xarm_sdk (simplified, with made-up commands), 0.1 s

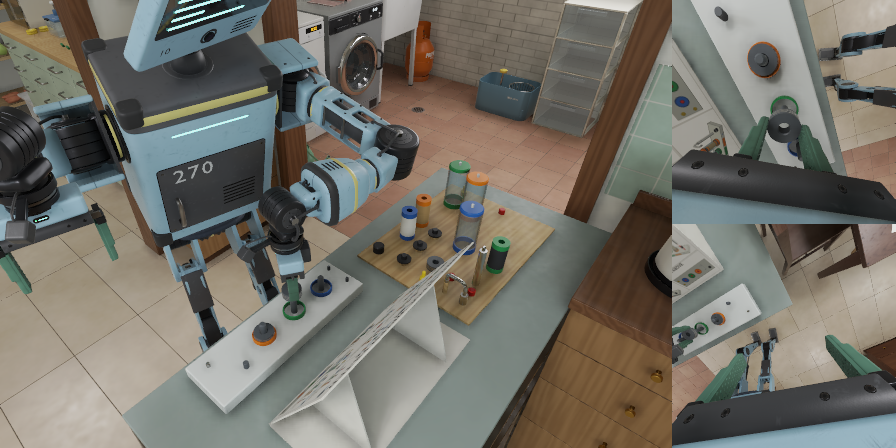R 391 -331 1183, 0 0 -100, 0 -100 0, 110. L 403 22 934, 0 0 -100, -94 34 0, 42. Base. Camera 1023 -263 1650, -65 42 -63, 56 83 -2
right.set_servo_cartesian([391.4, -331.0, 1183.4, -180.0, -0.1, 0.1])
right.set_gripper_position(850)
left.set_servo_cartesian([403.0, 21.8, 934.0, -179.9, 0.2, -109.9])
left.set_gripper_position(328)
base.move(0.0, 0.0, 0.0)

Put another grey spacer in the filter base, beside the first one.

right.set_servo_cartesian([391.4, -331.0, 1183.5, -180.0, -0.1, 0.1])
left.set_servo_cartesian([402.8, 22.2, 919.5, -180.2, 0.2, -109.9])
left.set_gripper_position(236)
base.move(-0.2, 0.1, 0.0)
